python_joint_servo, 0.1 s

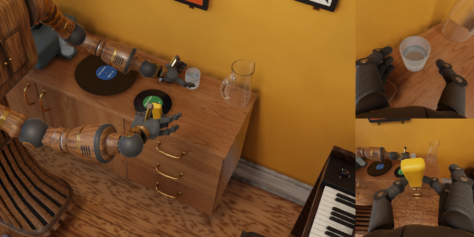R joints 48 -15 60 56 -96 17, 655 119 393, -10 91 -41, 99 11 1, 28, tips 0 -23 144, 23 78 145, 0 23 146, -23 77 145. L joints 1 31 71 -26 -42 163, 544 648 69, 51 67 -53, 77 -63 -5, 95, tips 0 58 145, 23 -55 147, 0 -55 147, -23 -56 147. Torso joints 844. Camera 1124 -813 1609, -25 60 -76, 90 43 5
right.servo_j([0.839, -0.262, 1.047, 0.981, -1.679, 0.302])
right.gripper.move(0.028)
right.move_thumb(0.000, -0.023, 0.144)
right.move_index(0.023, 0.078, 0.145)
right.move_middle(0.000, 0.023, 0.146)
right.move_ring(-0.023, 0.077, 0.145)
left.servo_j([0.022, 0.536, 1.238, -0.459, -0.737, 2.838])
left.gripper.move(0.095)
left.move_thumb(0.000, 0.058, 0.145)
left.move_index(0.023, -0.055, 0.147)
left.move_middle(0.000, -0.055, 0.147)
left.move_ring(-0.023, -0.056, 0.147)
torso.move(0.844)

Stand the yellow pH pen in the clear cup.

right.servo_j([0.839, -0.262, 1.046, 0.982, -1.679, 0.302])
right.gripper.move(0.013)
right.move_thumb(0.000, -0.003, 0.137)
right.move_middle(0.000, -0.006, 0.135)
left.servo_j([0.080, 0.527, 1.126, -0.486, -0.672, 2.847])
left.move_thumb(0.000, 0.059, 0.145)
left.move_index(0.023, -0.054, 0.147)
left.move_ring(-0.023, -0.057, 0.147)
